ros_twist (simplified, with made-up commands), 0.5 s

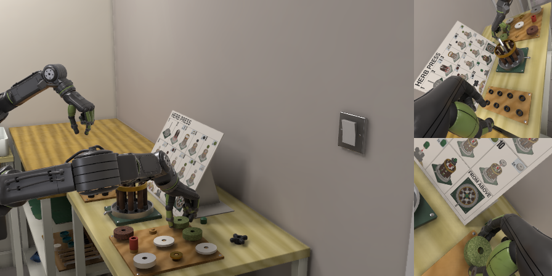R 562 -228 25, -1 0 -100, 97 26 -1, 50, tips 15 12 124, 24 76 126, 6 79 125, -10 40 66, -22 39 59. L 425 245 214, 0 0 -100, -64 77 0, 12, tips 15 -28 124, 15 -66 126, 7 -43 74, -10 -40 66, -21 -39 60. Base. Camera -76 -1425 614, 50 83 -24, 86 -52 0

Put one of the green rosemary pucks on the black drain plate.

right_twist: {linear: {x: -0.001, y: 0.001, z: 0.019}, angular: {x: 0.00, y: 0.00, z: 0.00}}
right_gripper: {position: 0.032}
right_thumb: {thumb_x: 0.002, thumb_y: 0.025, thumb_z: -0.002}
right_index: {index_x: -0.001, index_y: -0.008, index_z: -0.002}
right_middle: {middle_x: -0.001, middle_y: -0.013, middle_z: -0.002}
right_ring: {ring_x: 0.000, ring_y: -0.002, ring_z: -0.008}
right_little: {little_x: 0.002, little_y: 0.000, little_z: -0.006}
left_twist: {linear: {x: 0.000, y: 0.000, z: 0.000}, angular: {x: 0.00, y: 0.00, z: 0.00}}
left_gripper: {position: 0.011}
left_thumb: {thumb_x: 0.000, thumb_y: 0.000, thumb_z: 0.000}
left_index: {index_x: 0.000, index_y: 0.000, index_z: 0.000}
left_middle: {middle_x: 0.000, middle_y: 0.000, middle_z: 0.000}
left_ring: {ring_x: 0.000, ring_y: 0.000, ring_z: 0.000}
left_little: {little_x: 0.000, little_y: 0.000, little_z: 0.000}
cmd_vel: {linear: {x: 0.000, y: 0.000}, angular: {z: 0.000}}
